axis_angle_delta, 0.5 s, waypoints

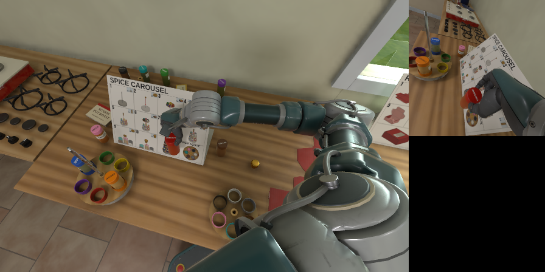R 458 -99 215, -5 20 -98, 97 25 1, 23, tips 15 20 124, 15 71 125, 7 45 63, -11 43 56, -22 42 51. Base. Head -29 57. Camera 115 -37 742, 47 -26 -84, -48 -88 0

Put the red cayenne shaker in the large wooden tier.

position: 0.6 1.2 0.3; rotation: -0.09 -0.14 0.99 0.1; gripper: 0.8; thumb: 0.2 2.0 -0.4; index: 0.3 -2.0 -0.5; middle: 0.0 -0.1 0.0; ring: 0.0 0.0 0.0; little: 0.0 0.0 0.0
base: 0.0 0.0 0.0
